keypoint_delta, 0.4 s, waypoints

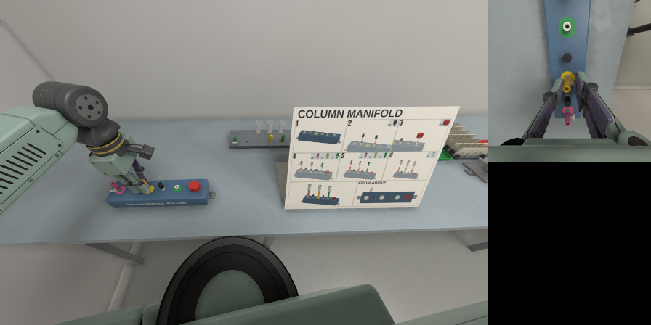R -293 394 257, 0 100 0, 3 0 -100, 22. Base. Head -10 50. Camera 485, 0 76 65, 100 0 0

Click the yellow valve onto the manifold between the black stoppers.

R499511501502501488502501510 B500500500 E501499
